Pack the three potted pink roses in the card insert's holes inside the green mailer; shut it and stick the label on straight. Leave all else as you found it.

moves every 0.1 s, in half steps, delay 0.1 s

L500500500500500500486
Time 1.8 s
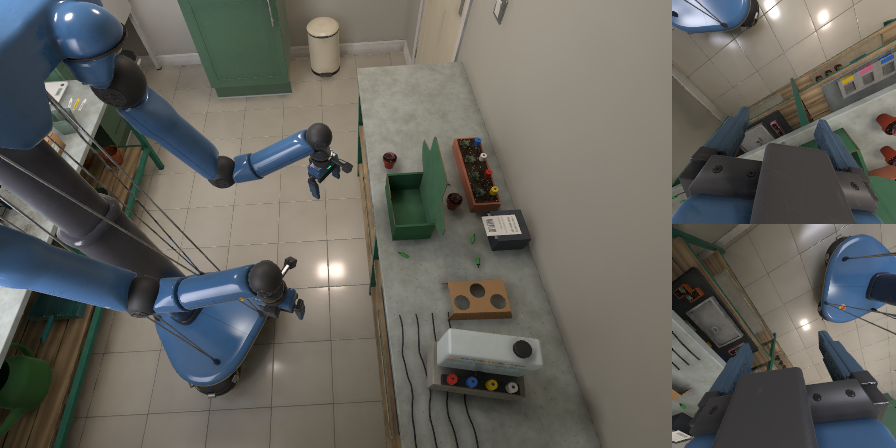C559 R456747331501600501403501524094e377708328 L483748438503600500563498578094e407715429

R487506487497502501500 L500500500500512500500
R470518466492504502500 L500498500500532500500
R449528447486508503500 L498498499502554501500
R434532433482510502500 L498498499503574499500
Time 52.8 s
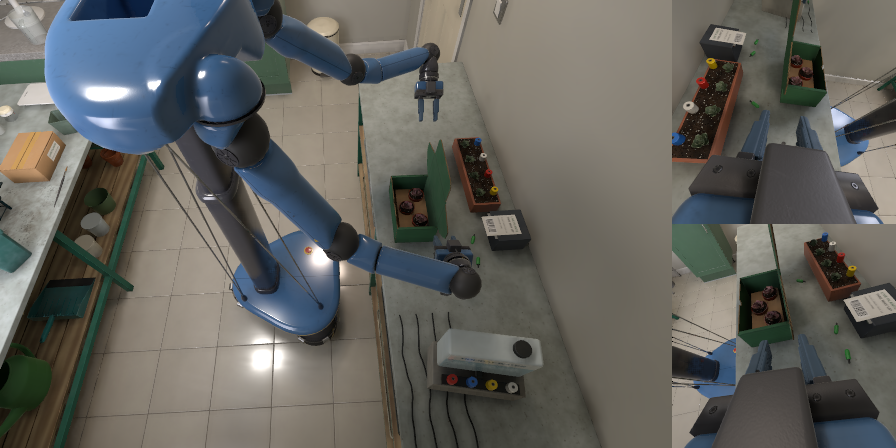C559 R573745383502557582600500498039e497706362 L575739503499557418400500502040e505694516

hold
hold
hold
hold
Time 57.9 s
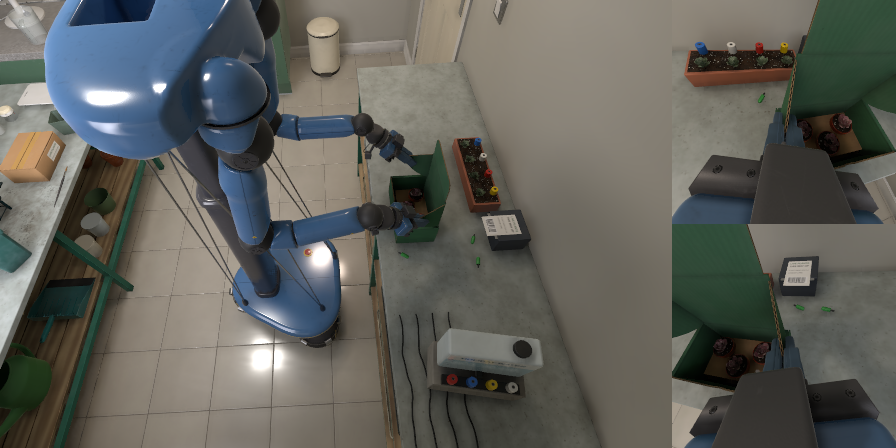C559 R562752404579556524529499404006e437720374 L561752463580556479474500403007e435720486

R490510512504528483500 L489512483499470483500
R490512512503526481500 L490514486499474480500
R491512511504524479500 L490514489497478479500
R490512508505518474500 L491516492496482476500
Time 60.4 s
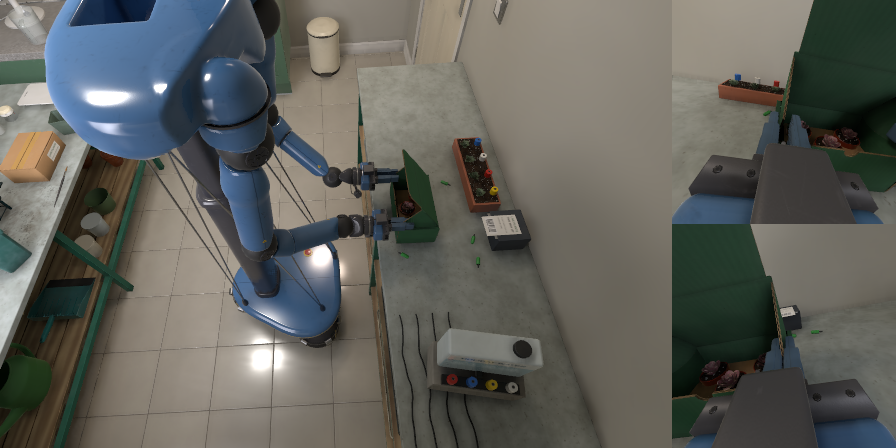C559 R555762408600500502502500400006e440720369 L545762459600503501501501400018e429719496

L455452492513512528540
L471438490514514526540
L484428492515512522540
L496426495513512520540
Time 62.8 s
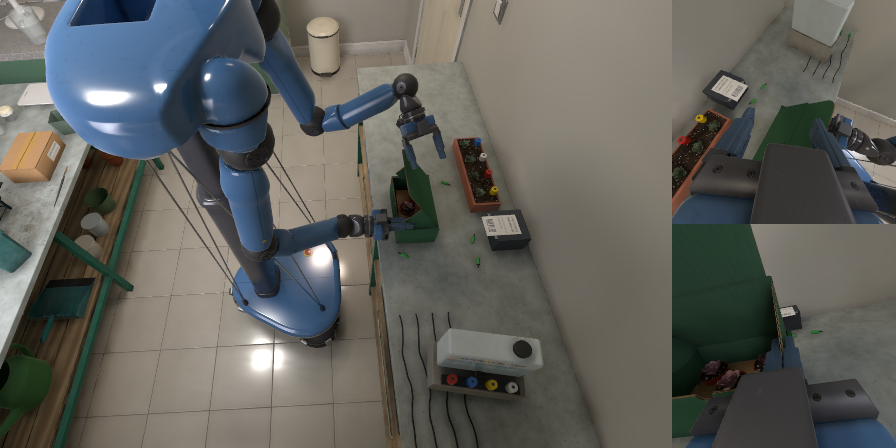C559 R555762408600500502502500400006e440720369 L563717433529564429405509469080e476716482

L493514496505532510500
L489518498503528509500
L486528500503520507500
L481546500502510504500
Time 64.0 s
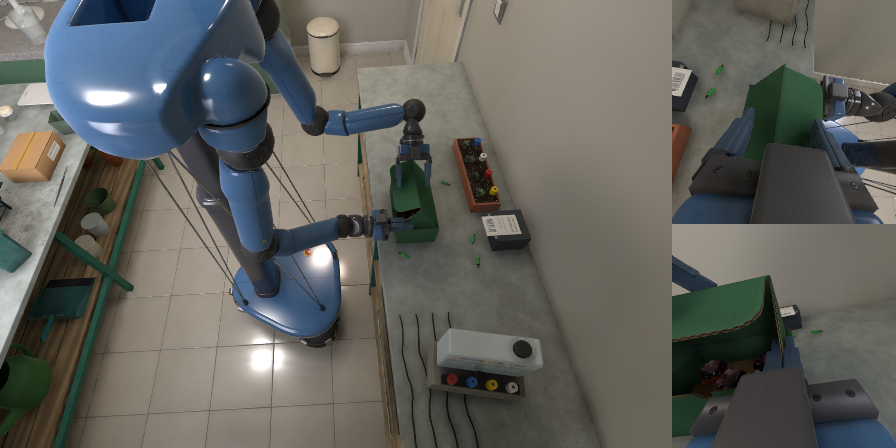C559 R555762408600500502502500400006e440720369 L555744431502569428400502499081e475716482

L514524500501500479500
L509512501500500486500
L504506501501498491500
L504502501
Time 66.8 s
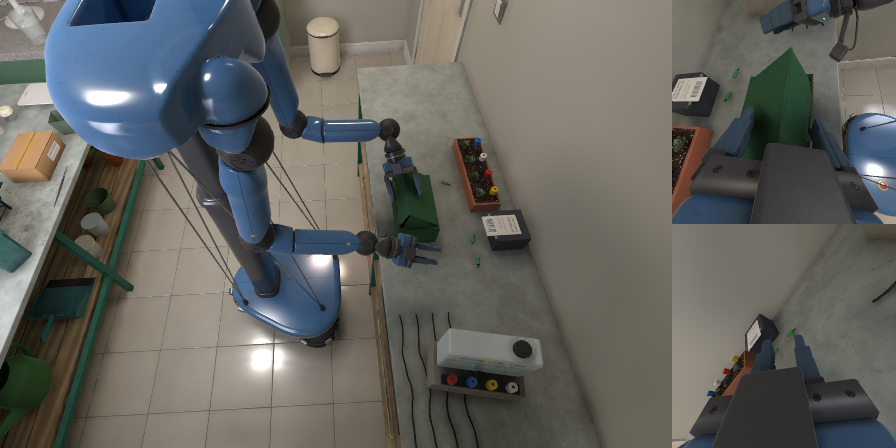C559 R573761376596528494477564427030e438720376 L552758431525565428406534498084e457720483

R583506497536506504500 L486504500500500533500
R572506504533504507500 L484506499500500533500
R564506511534502510500 L486510500501500532500
R560504518535500513500 L488516500500500529500
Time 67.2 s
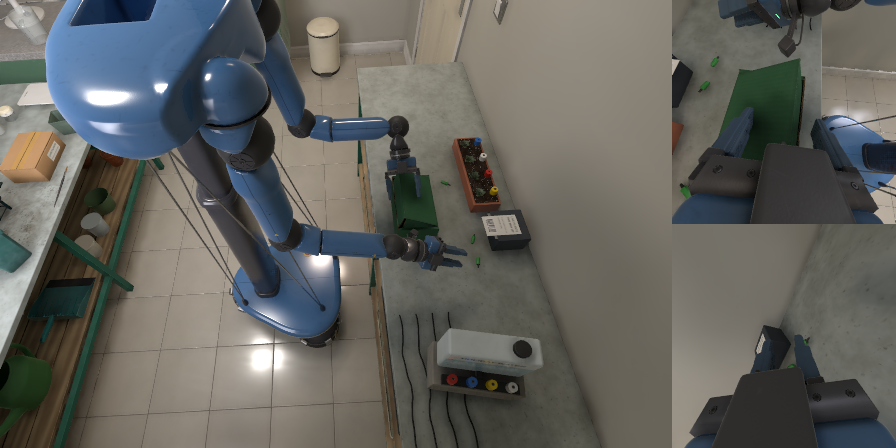C559 R592762376595532498472580447030e457721377 L549758431509569428401511498084e464719483

R555500526536494511500 L493524500500500519500
R547498533535492509500 L496526499
R539498542535490509500 L496526499
R533498552534486506500 L496520499
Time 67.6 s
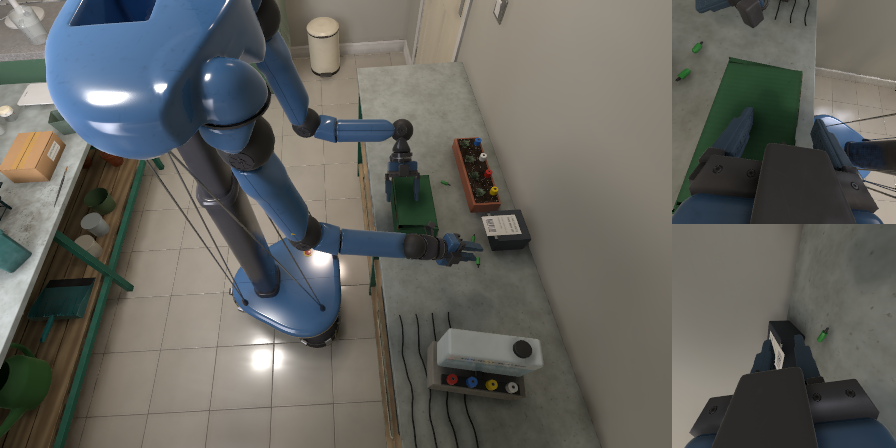C559 R603762382592538511467589468030e471719377 L548763431502569428400501498084e468718482

R526502562534484503500 L497514501
R519510570535486501500 L500510500
R512514570532488502500 L500506500
R504516563527490503500
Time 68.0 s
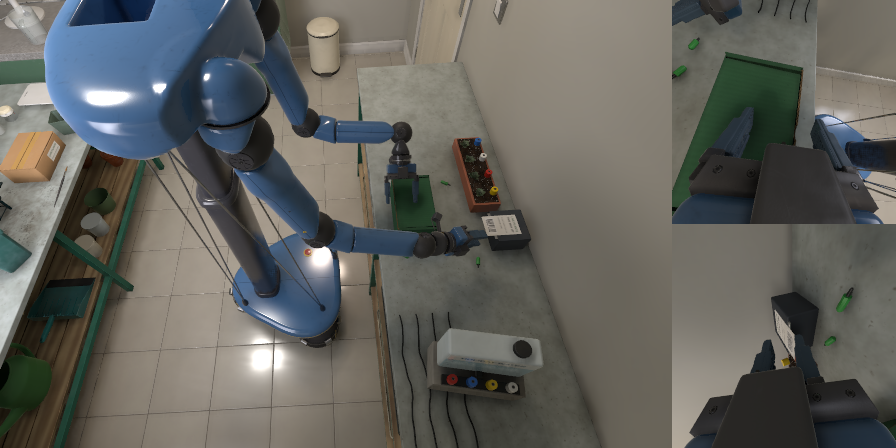C559 R609764396589535531467594488030e480716377 L548765431502569428400501498084e467718482

R502512544518494502500 L499486502
R499506523509498501500 L501464503501500503460
R499502509504498501500 L518450516497500501460
L539450540494500498460
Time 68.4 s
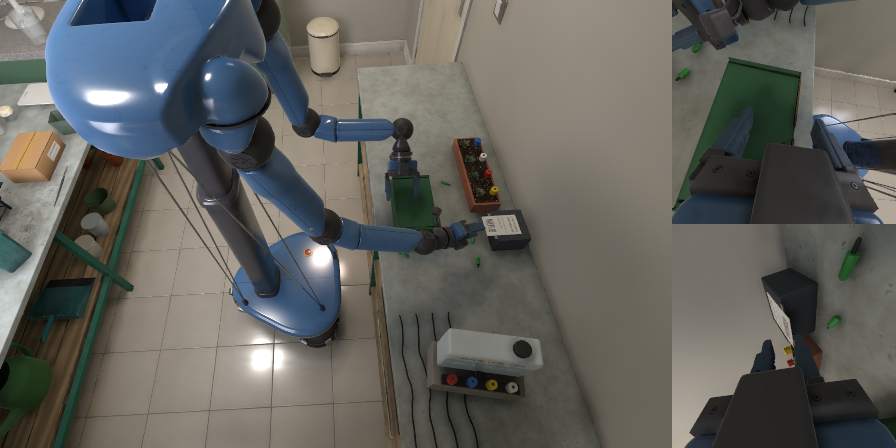C559 R609766404587532538466594498030e485715379 L548760432501569428400500498084e467718482

L557458559492500497500
L566466567489500498460
L563474565489500498460
L552478556492500497468
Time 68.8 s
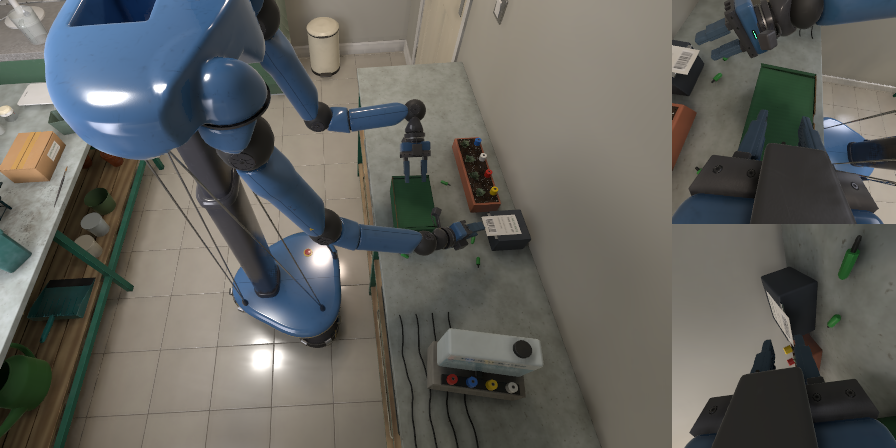C559 R609766404587532538466594498030e485715379 L561751445503564423400502498043e478715486

L536484536
L517492518498500499500
L506496506
hold
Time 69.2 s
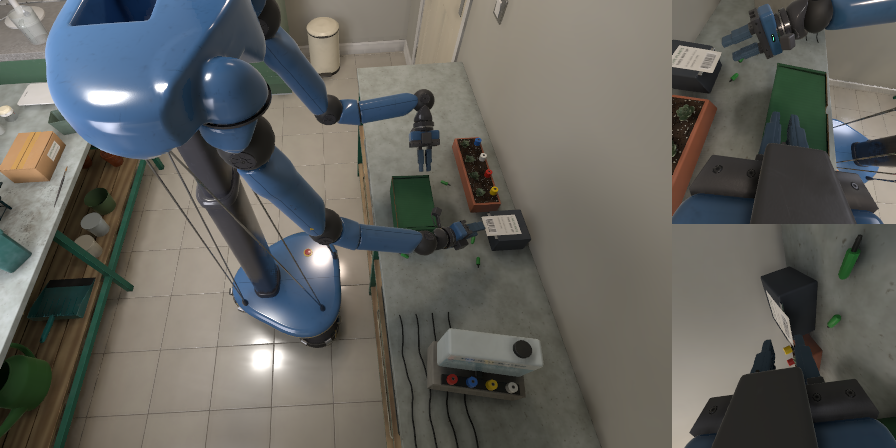C559 R609766404587532538466594498030e485715379 L568749452503561421400502498014e486712489

hold
hold
hold
R514510512
R528520523
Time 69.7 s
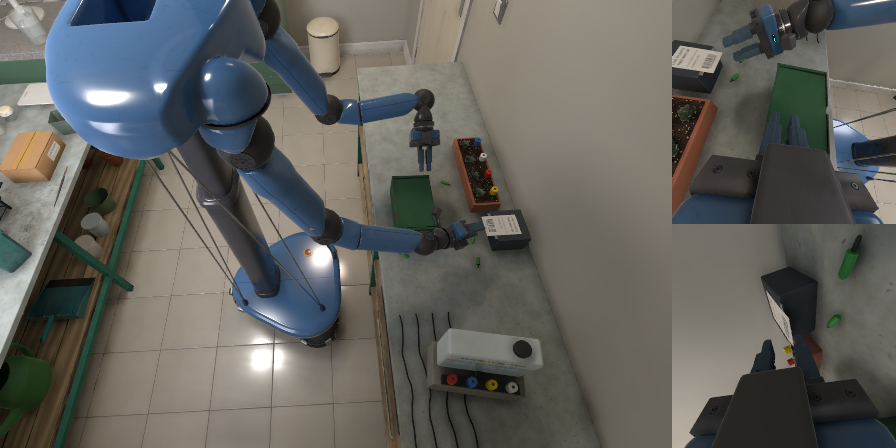C559 R609766404587532538466594498030e485715379 L568749452503561421400503498014e487711489

R533520522
R531514518500498500470
R526508515
R521504509
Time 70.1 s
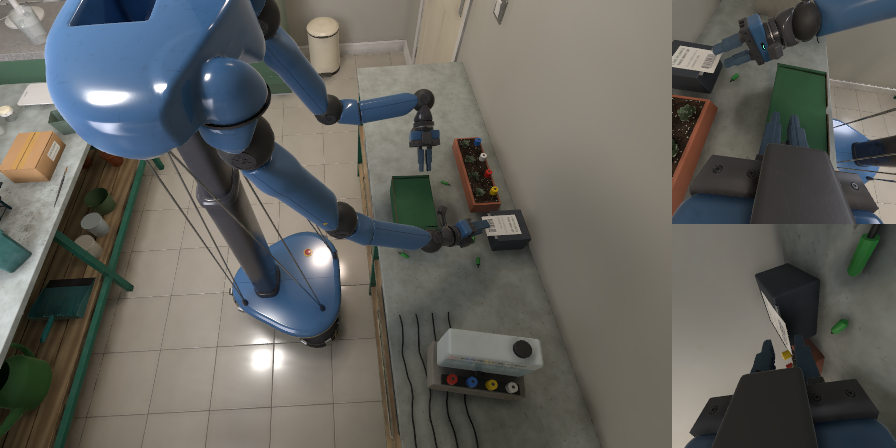C559 R616770409586532539466594498030e497709381 L568749452503561421400503498014e486711489

R511502505
R505500503
hold
hold
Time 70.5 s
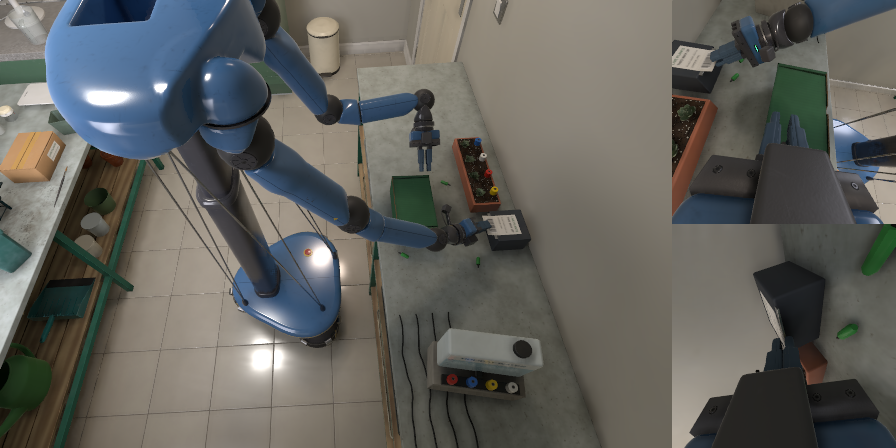C559 R619770410586532539466594498002e504705382 L568749452503561421400503498014e486711489

hold
hold
hold
R500492500
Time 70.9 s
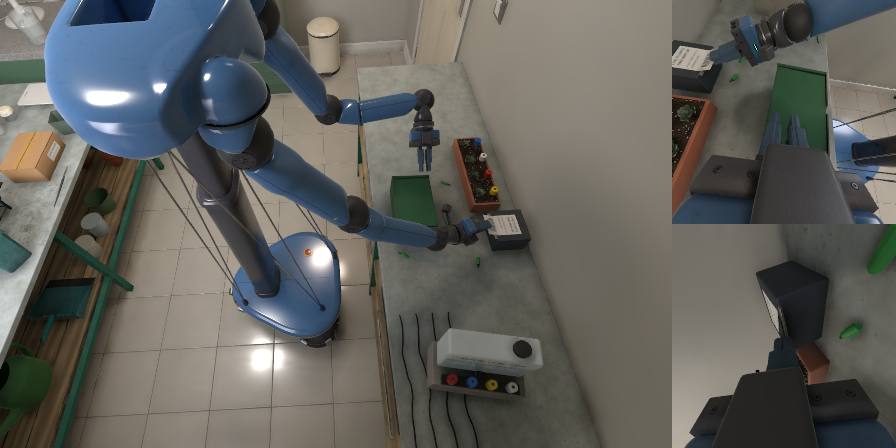C559 R619770410587531539467594498000e504705382 L568749452503561421400503498014e486711489

R499474502
R499456502
R496450499
R486448503500504500500
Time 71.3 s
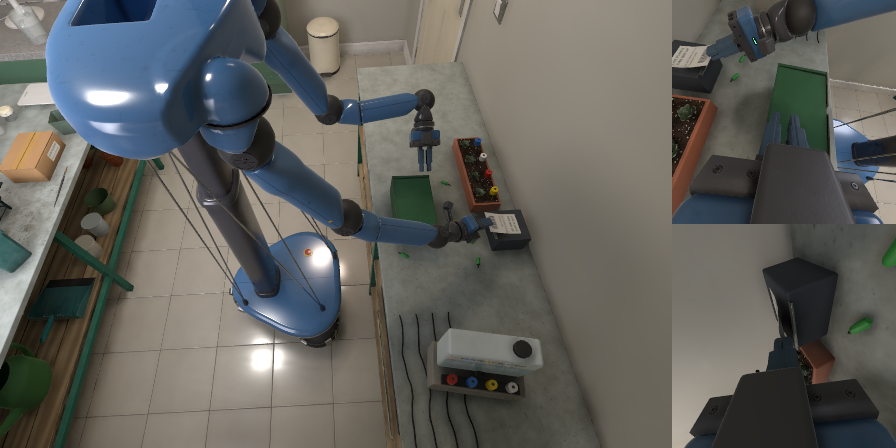C559 R619765411586532539466594498000e498708381 L568749452503561421400503498014e487711489

R476448508500506500500
R456456516500506500500
R429472528
R409484536500504500500
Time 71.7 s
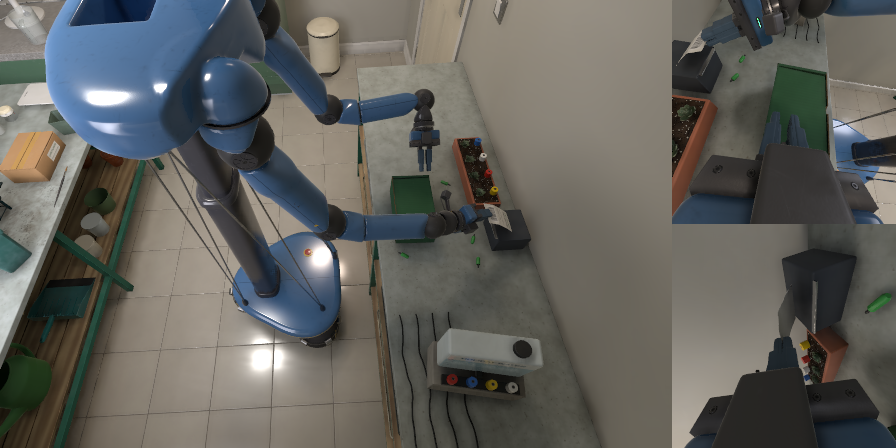C559 R613754413587532536466594499000e485714381 L568749452503561421400503498014e487711489

R403488539
R402490536501502498500
R405492536
R405492536
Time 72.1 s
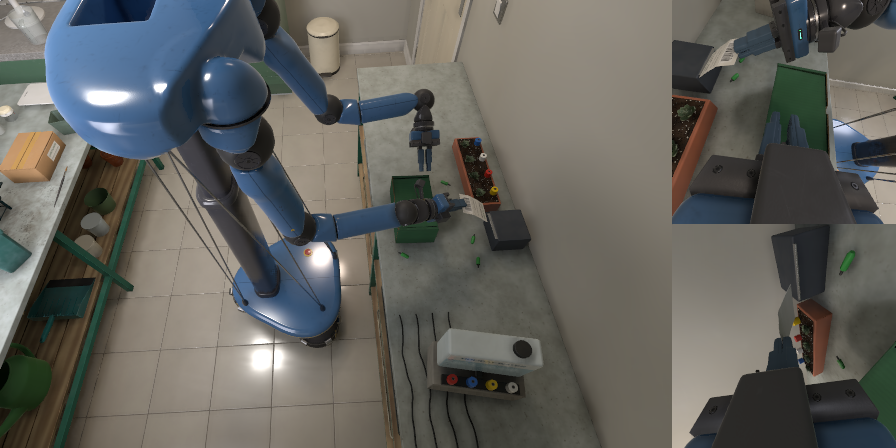C559 R593751420588532534466594499000e464720380 L568749452503561421400503498014e487711489

R404494533502500501500
R403494532
R403494532
R409496529500498500500
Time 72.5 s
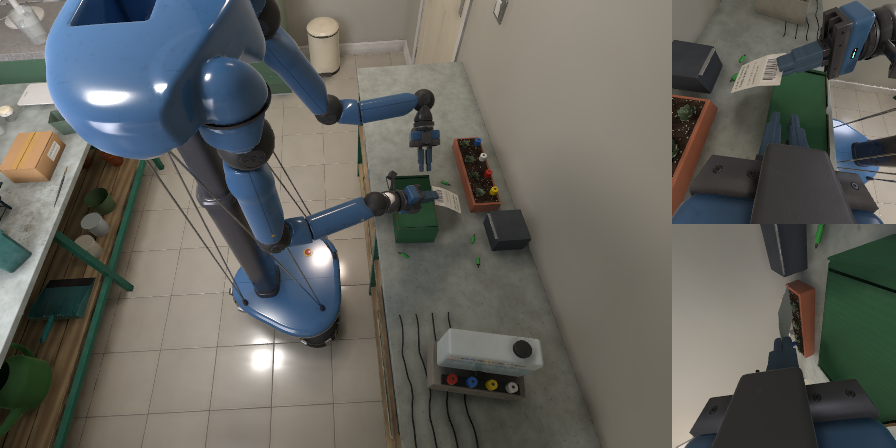C559 R571749428588532534466594500000e447721375 L568749452503561421400503498014e487711489

R424496525500496500500
R449498517
R473500509
R490500505
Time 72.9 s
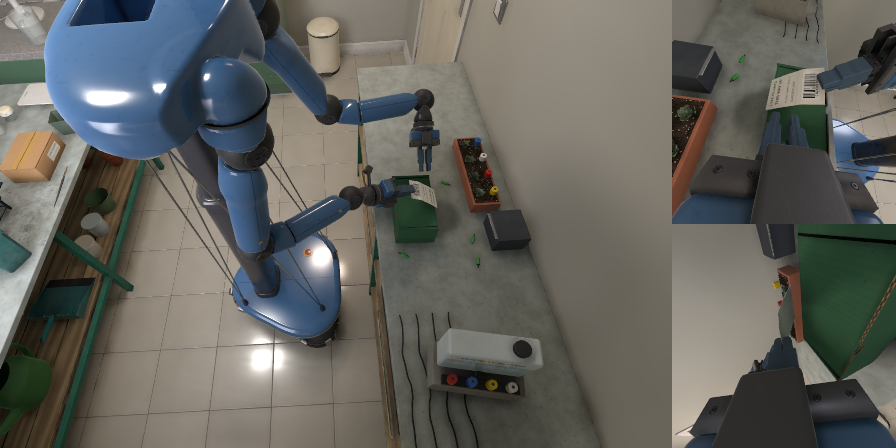C559 R554748433588532535466594499000e438719367 L568749452503561421400503498014e487711489

hold
hold
R498500499
hold
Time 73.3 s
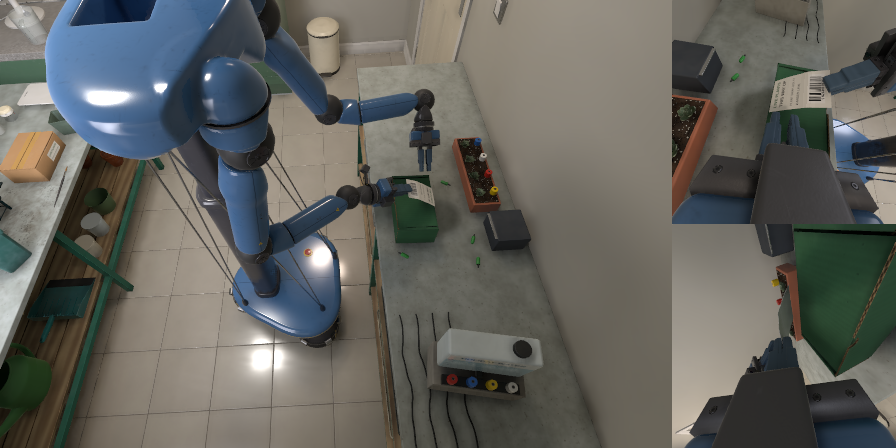C559 R553748434588532536466594499000e437719366 L568749452503561421400503498014e486711489

hold
hold
R499510502
R497522501
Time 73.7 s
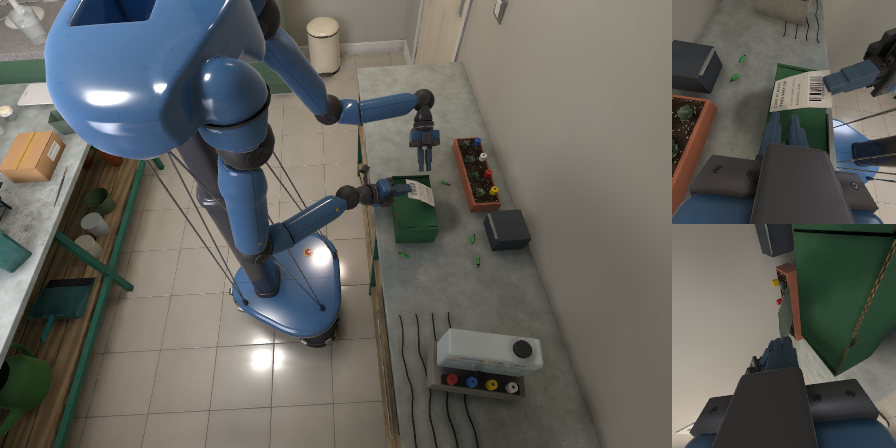C559 R553748434588532536466594499000e437719366 L568749452503561421400503498014e486711489

R493530500
R488534500
R486536500
R483534501 L499502497
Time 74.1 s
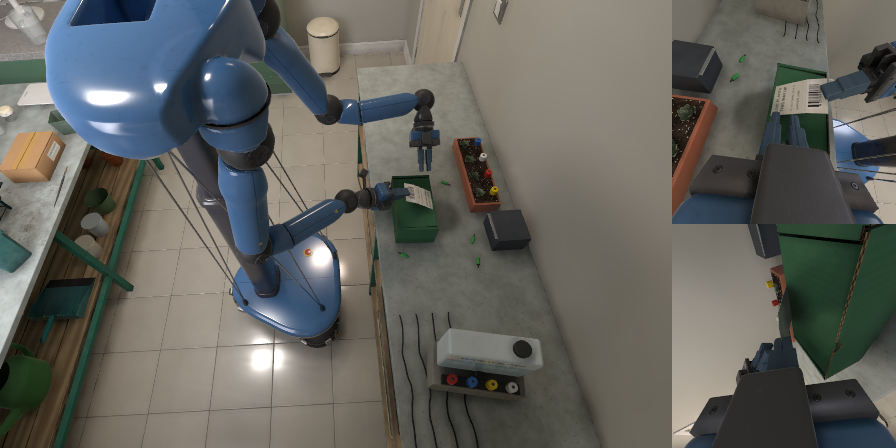C559 R551755434588532536466594499000e437719366 L568749452503561421400503498014e486711489

R486532500 L500512478
R488526500 L500526457
R494516498 L500538438
L501544429500502500500
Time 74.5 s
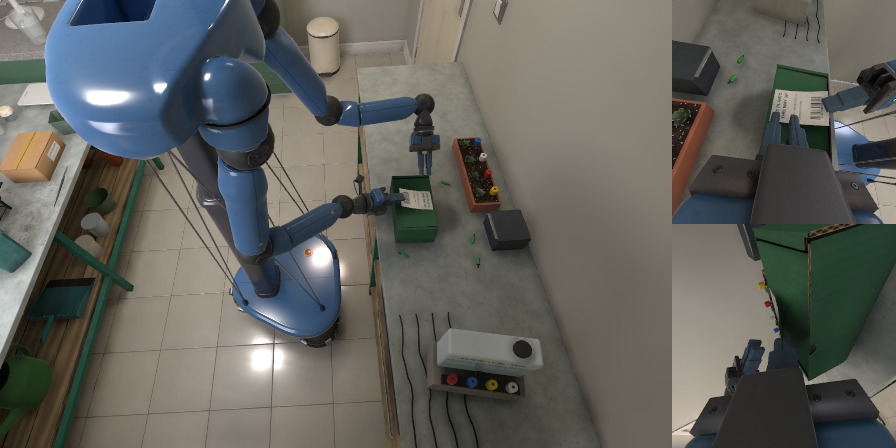C559 R548761434588532536466594499000e437719365 L568752447503561421400503498014e486712488

R500502500 L501544433
L501540448
L501534472
L500528493
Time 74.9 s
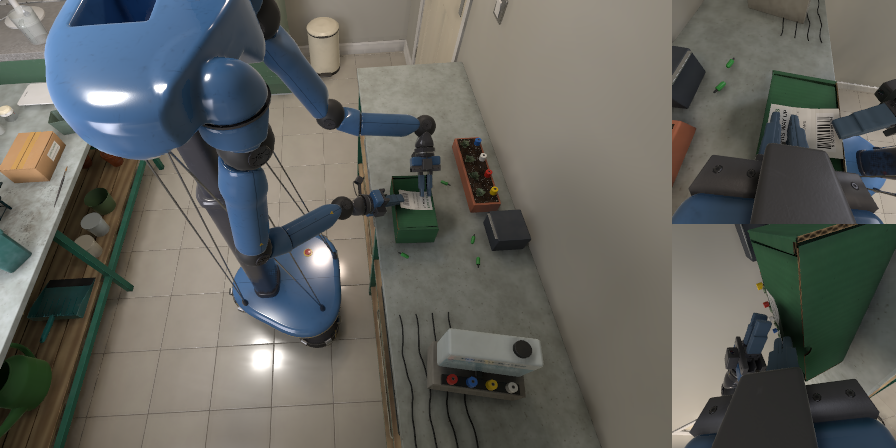C559 R548762434588532536466594499000e437719365 L568762433502561421400502499014e488711483

L500516500
R500500500500500500513
hold
hold
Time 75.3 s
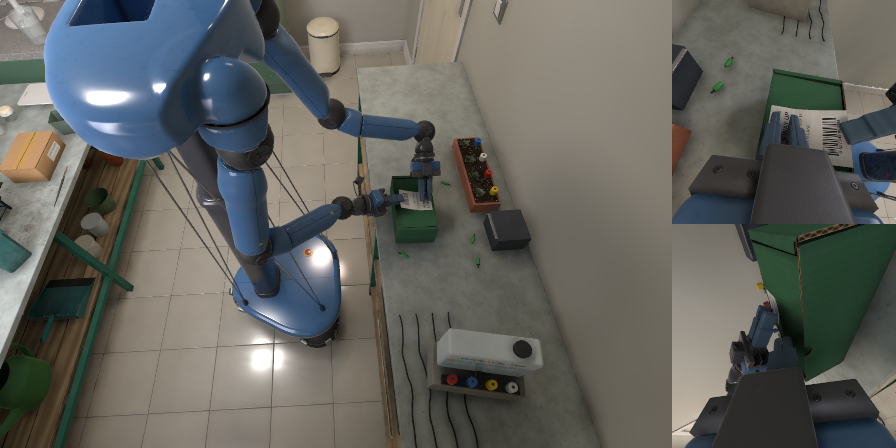C559 R548762434588532536466594499000e437719365 L568764431503561421400503499014e489710482

hold
hold
R500500500
hold
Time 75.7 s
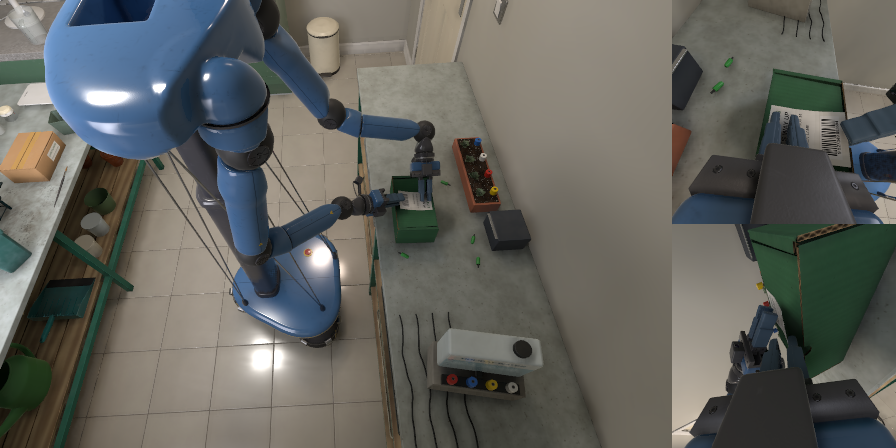C559 R548762434588532536466594499013e437719365 L568764431503561421400503499014e489710482

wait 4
R503500499
hold
hold
hold
R489496495
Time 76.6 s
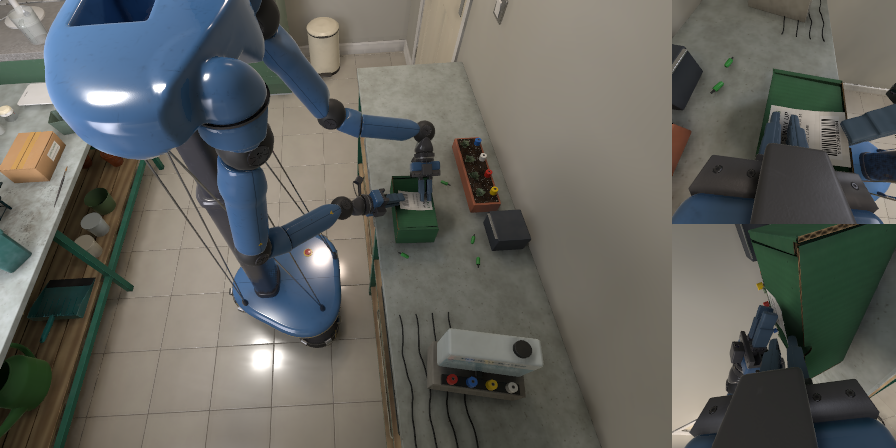C559 R548762433588532536466594499013e437719365 L568764431503561421400503499014e489710482

R474490488500500500540
R471482474500500500540
R475476462500500500540 L494508501
R486474455500500500537 L487498501
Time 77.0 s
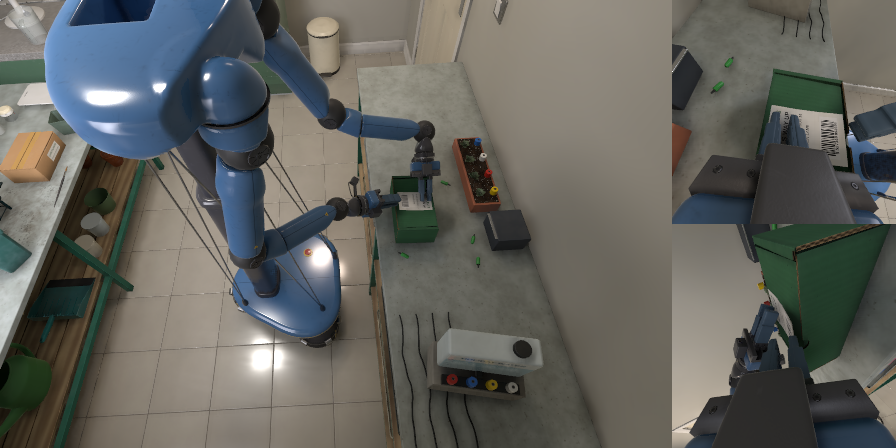C559 R543760430588532536466594499022e433717362 L568764432503561421400503499014e489710482

R497474453 L480488501
R502472453 L478480500
R501474458 L474486500
R501478462 L469496499
